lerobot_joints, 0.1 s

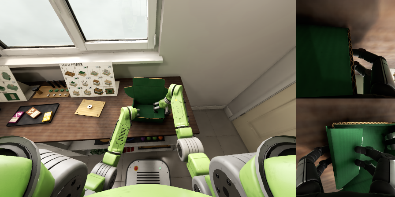R joints -5 -11 54 62 148 132 55, 492 -94 58, -1 27 -96, 7 96 27, 53, tips 18 -41 141, 18 28 131, -18 30 131, -18 -42 143. L joints -15 -21 33 91 144 88 79, 508 127 14, 50 4 -87, -2 100 3, 10, tips 19 11 127, 18 -15 127, -18 -17 128, -18 4 131. Torso joints 728. Base. Head 0 54. Camera 105 -1 765, 59 0 -81, 0 -100 0
{"right_j1.pos": -5.0, "right_j2.pos": -10.7, "right_j3.pos": 54.4, "right_j4.pos": 62.2, "right_j5.pos": 148.1, "right_j6.pos": 131.6, "right_j7.pos": 55.2, "right_grip.pos": 42, "right_thumb_x.pos": 18.2, "right_thumb_y.pos": -41.2, "right_thumb_z.pos": 141.4, "right_index_x.pos": 18.4, "right_index_y.pos": 28.0, "right_index_z.pos": 131.1, "right_middle_x.pos": -18.4, "right_middle_y.pos": 30.1, "right_middle_z.pos": 130.7, "right_ring_x.pos": -18.4, "right_ring_y.pos": -41.9, "right_ring_z.pos": 143.2, "left_j1.pos": -14.7, "left_j2.pos": -21.5, "left_j3.pos": 32.8, "left_j4.pos": 91.4, "left_j5.pos": 144.3, "left_j6.pos": 88.4, "left_j7.pos": 79.5, "left_grip.pos": 8, "left_thumb_x.pos": 18.6, "left_thumb_y.pos": 11.0, "left_thumb_z.pos": 126.9, "left_index_x.pos": 18.4, "left_index_y.pos": -14.9, "left_index_z.pos": 127.2, "left_middle_x.pos": -18.4, "left_middle_y.pos": -16.9, "left_middle_z.pos": 127.6, "left_ring_x.pos": -18.4, "left_ring_y.pos": 4.2, "left_ring_z.pos": 130.9, "t1.pos": 728.2, "forward.pos": 0.0, "left.pos": 0.0, "turn_left.pos": 0.0, "pan.pos": 0.0, "tilt.pos": 54.0}

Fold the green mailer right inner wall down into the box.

{"right_j1.pos": -8.8, "right_j2.pos": -10.9, "right_j3.pos": 54.5, "right_j4.pos": 62.2, "right_j5.pos": 142.5, "right_j6.pos": 130.4, "right_j7.pos": 57.9, "right_grip.pos": 43, "right_thumb_x.pos": 18.2, "right_thumb_y.pos": -38.2, "right_thumb_z.pos": 138.4, "right_index_x.pos": 18.4, "right_index_y.pos": 33.0, "right_index_z.pos": 132.1, "right_middle_x.pos": -18.4, "right_middle_y.pos": 33.5, "right_middle_z.pos": 132.5, "right_ring_x.pos": -18.4, "right_ring_y.pos": -40.8, "right_ring_z.pos": 142.6, "left_j1.pos": -14.6, "left_j2.pos": -21.5, "left_j3.pos": 32.7, "left_j4.pos": 91.3, "left_j5.pos": 144.5, "left_j6.pos": 88.1, "left_j7.pos": 79.4, "left_grip.pos": 5, "left_thumb_x.pos": 18.6, "left_thumb_y.pos": 11.1, "left_thumb_z.pos": 126.9, "left_index_x.pos": 18.4, "left_index_y.pos": -11.8, "left_index_z.pos": 125.4, "left_middle_x.pos": -18.4, "left_middle_y.pos": -10.8, "left_middle_z.pos": 125.7, "left_ring_x.pos": -18.4, "left_ring_y.pos": -7.5, "left_ring_z.pos": 123.1, "t1.pos": 728.1, "forward.pos": 0.1, "left.pos": 0.1, "turn_left.pos": 0.0, "pan.pos": -0.1, "tilt.pos": 54.0}
